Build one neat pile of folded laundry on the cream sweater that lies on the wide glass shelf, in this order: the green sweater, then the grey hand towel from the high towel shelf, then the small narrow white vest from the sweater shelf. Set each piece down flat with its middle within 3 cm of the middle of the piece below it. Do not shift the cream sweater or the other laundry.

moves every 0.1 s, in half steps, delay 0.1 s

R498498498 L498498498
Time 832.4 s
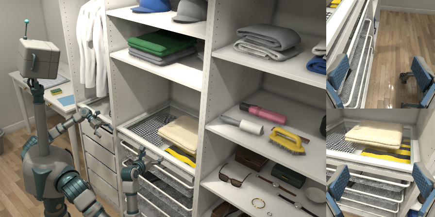C530 R489751561549517586587493452096e462809472 L407787660572538442437499422096e302799663

R498494498 L498494498
R498486498e500490502 L498486498e504490499
R497478496e498482500 L498478498e504480499
R497470496e496474501 L498470498e504470497
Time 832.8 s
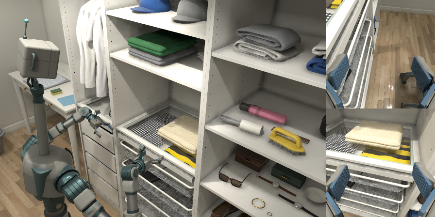C530 R489748561549517586587493452096e462806472 L407784661572538442437499422096e302797663

R497462496e496466501 L498462498e504464497
R498454498e496458501 L498454498e504456497
R498448498e500454500 L498450498502500500500e504454499
R498442498e504448501 L500442498e506452501
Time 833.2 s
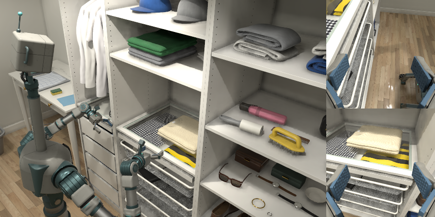C530 R489739560549517586587493452096e462797472 L407775660572538442437500422096e302787662

R498446498e502450500 L500446498e506452501
R498452498e498454498 L498450498e504454499
R498456498e496458499 L498456498e502456498
R500452498e498456500 L498454498e504456499
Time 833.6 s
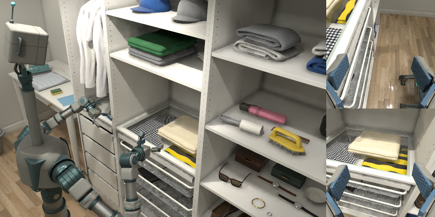C530 R489728560549517586587493452096e462786471 L407764660572538442437500422096e302777662

R500450498e500456500 L498452498e504456499
R498456498e498460500 L498456498e504458499
R498458498e498460500 L500456498e504458499
R498458498e498462500 L500458500e504460499
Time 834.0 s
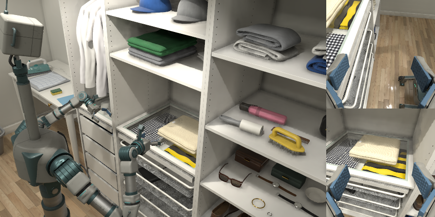C530 R489718560549517586587493452096e462776471 L407754660572538442437500422096e302767662

R500460498e496464501 L498460500e504462499
R500458500e498460500 L498458498e504460499
R498458498e498460500 L498458498e504460499
R498456498e500460500 L498456498e504460499
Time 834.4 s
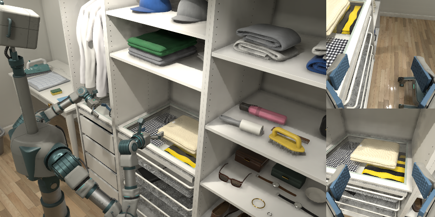C530 R489710561549518586587493452096e461768471 L407746660572538442437500422096e302758661

R498458498e498462500 L498458498e504460499
R498456498e498460500 L500458498e504458499
R498454498e500458500 L500456498498500500500e504458499
R498454498e500458500 L498454498e504458499
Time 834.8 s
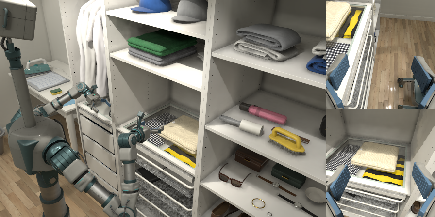C530 R489701561549517586587493452096e461758471 L408737660572538442437499422096e302749661

R498456498e500458500 L498454498e504458499
R498456498e500460500 L498456498e504458499
R498456498e500460500 L498456498e504460499
R498454498e500458502 L498454498e504458501
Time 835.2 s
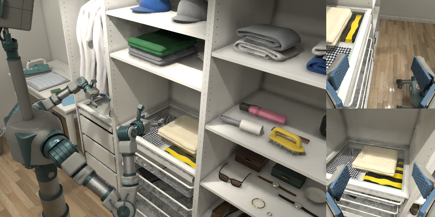C530 R489693561549517586587493452096e461751471 L407729661572538442437499422096e302742661

R498456498e500458500 L498454498e504458501
R498460498e498462500 L498458498e502460500
R498468498e494470499 L498468498e502466498
R498474498e492476500 L498476498e502472498
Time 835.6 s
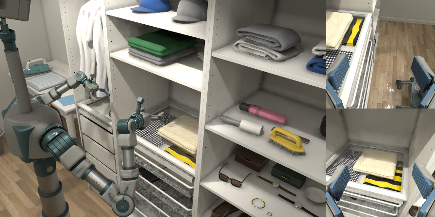C530 R489683561549517586587493452096e460741471 L407719661572538442437499422096e302731661

R497484496e496486501 L498484498
hold
hold
L500496498
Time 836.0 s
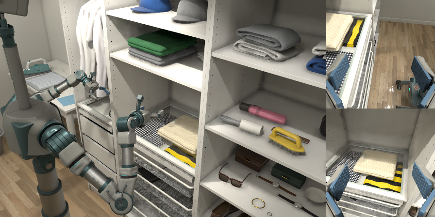C530 R489682561549517586587493452096e459739470 L407718661572538442437499422096e302729661

hold
hold
R495488505497498493500 L489526506494492503500
R494478513491496487497 L483562516489482506500
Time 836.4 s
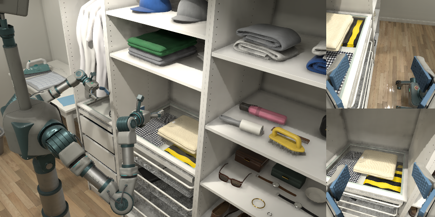C530 R489681561548517586587491452096e460738471 L407720661573538443439497421096e300730660

R492472522488496482500 L476592523483474509500
R489468527485496476496 L470608526480468510500
R489464527483494475500 L466618523478468510500
R491464526483494475500 L463620517478468512500
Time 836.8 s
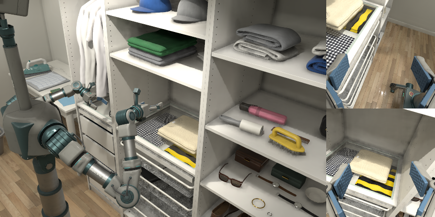C530 R488675567549519585586471457090e468727471 L401744666581536454459480411096e288736652

R490466524485494476500 L461618508478468512500
R490466524485492476497 L457620500480468512500
R490466524485492476500 L454616495480470512500
R490466524485492474500 L453616489480470512500
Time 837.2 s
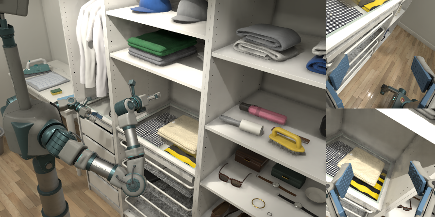C530 R486668573548520585580451466087e474717476 L392770667587537468483462409096e277741642

R493466526485492474500 L450614481480470512500
R493464526485494476495 L448612475480470512500
R490464524485494476500 L447610469480468512500
R489466527485492476500 L445610466480468512500
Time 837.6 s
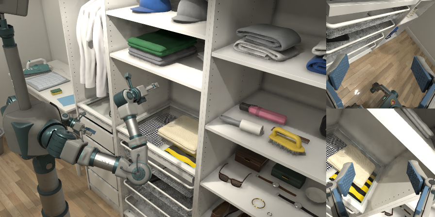C530 R485661579548522585571434477082e478709484 L381796662590540483508448415096e269747630

R490466524485492476500 L441606460480468512500
R490464524485492474497 L441602457478466512500
R492466524485494474500 L442598454476466513500
R492466524485494476500 L444594454478468512500
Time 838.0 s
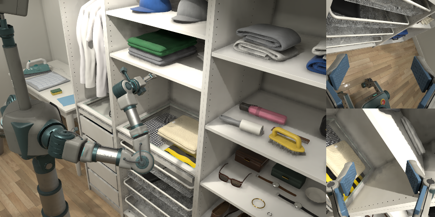C530 R483654585548523585558419489079e481702492 L369819653588547498532436431096e265752616

R493466526485492476500 L442590452478466512500
R491466526485492476496 L444584454478466512500
R490466524485492476500 L446582453476466515500
R492466524485492476500 L447576457476466515500
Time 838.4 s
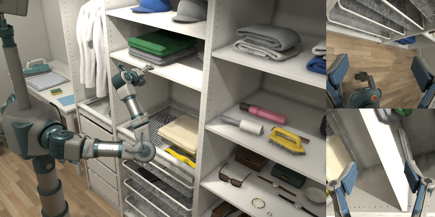C530 R481647591547525585543410502075e482694500 L357839643582556511554429454096e263756602

R493466526485492476500 L447572457476466513500
R492466524485492476496 L449570459478466512500
R490466524485492476500 L450568461478466514500
R490468524485492476500 L452566462478468514500
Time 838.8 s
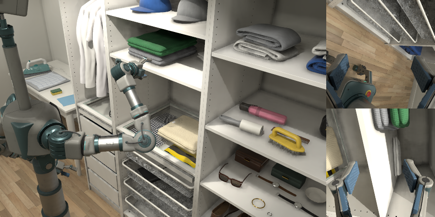C530 R480640598547526585525404516071e482686507 L345855634572566520569430483096e265759592

R492472520488494480500 L459554469482472512500
R492476514491496483500 L469540475485478509500
R495486507 L481522485491488506500
hold
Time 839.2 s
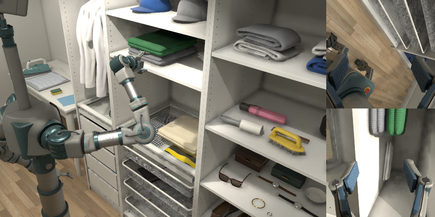C530 R479636601547527584513404524071e481681511 L339865629564573524574433503096e266760589

hold
hold
hold
hold
R497494494 L500496498
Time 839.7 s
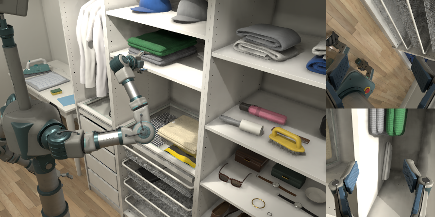C530 R479636601547527584513404523071e481681511 L339865629564573523575434503096e266760590

hold
hold
hold
B501502499
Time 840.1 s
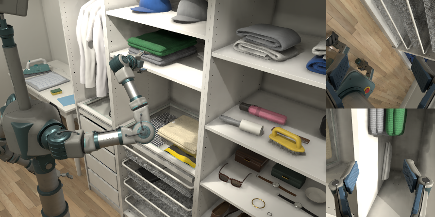C530 R479636601547527584513404523071e481681511 L339865629564573523575434503096e266760590

B505510497
B510522495
B516533492
R484496523 L494502511 B521543489
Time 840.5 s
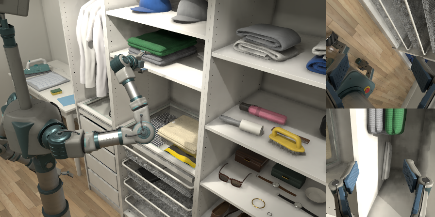C530 R479636605548526584514404522071e478681519 L338864637564573523575434501096e264760600

B524550487
B526554487
B527555486
B527554486
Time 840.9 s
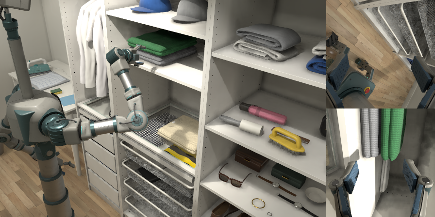C530 R471636629551527581514404523071e469680539 L333865664565573520575433499096e259760629

B525549487
B522543488
B517535491
R506498480502498500500 B512525494
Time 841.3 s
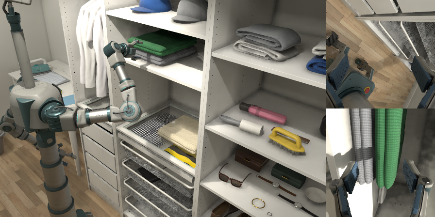C530 R468636646554527579515404522071e462681553 L331865686566573517575433496096e256760652

B507513496
hold
hold
R505498485
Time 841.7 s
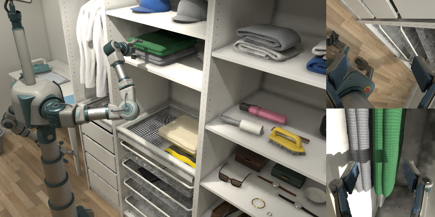C530 R468636647555526580515404522071e462682554 L332865688566573517575434495096e255760657

hold
hold
hold
hold
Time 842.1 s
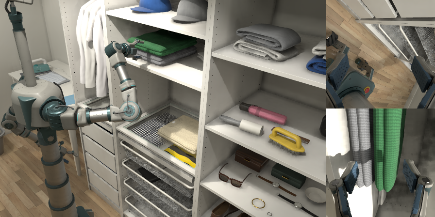C530 R469636646554526580515404522071e462681556 L332864688566573517575434495096e255760656

hold
L498498498
hold
R490490510500510500500 B500500500
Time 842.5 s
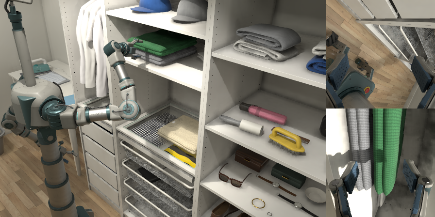C530 R468636647554526580515404522071e461681557 L331865689566573517575434495096e255760657

R468478535498526502500
R459474541498528500500
R472484524
R491494506500504500500
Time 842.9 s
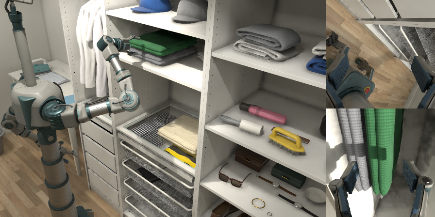C530 R462632654566527570519404520071e459672568 L332865689566573517575434495096e255760657

hold
L502496498
R500498492
R501498496
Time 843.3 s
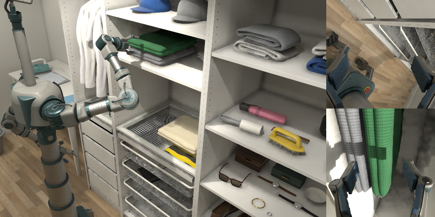C530 R463632654566528570519404520071e459672568 L332865689566573517575434495096e255760657

R509498504498500500500
R519502513496502503500
R531504523497502505500
R538506527497502505500
